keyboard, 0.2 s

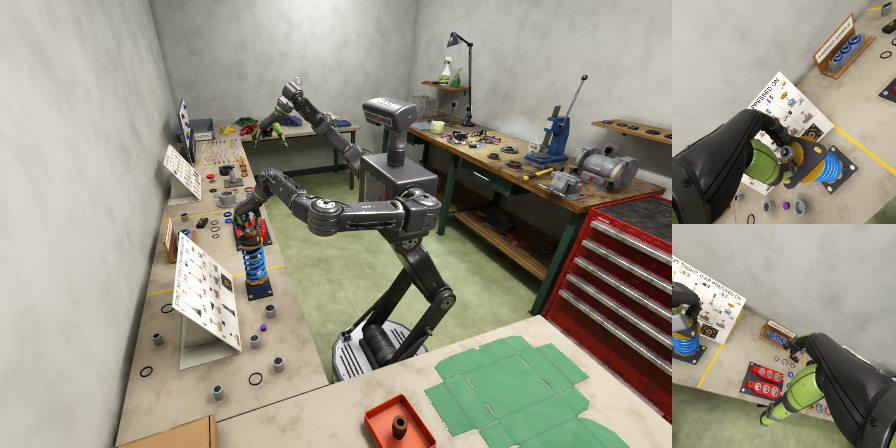R -268 405 1301, 0 100 0, -99 0 -15, 96, tips 15 -13 123, 24 106 124, 6 106 125, -10 41 66, -22 39 60. L -323 627 1027, 0 100 -1, 100 0 10, 29, tips 15 -24 124, 24 -67 125, 6 -69 125, -10 -42 56, -22 -41 52. Base. Camera 929, 0 51 86, 100 0 0

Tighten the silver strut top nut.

L> z15 thumb 0 -2 0 index 0 2 0 middle 0 2 0 ring 0 1 4 little 1 1 3
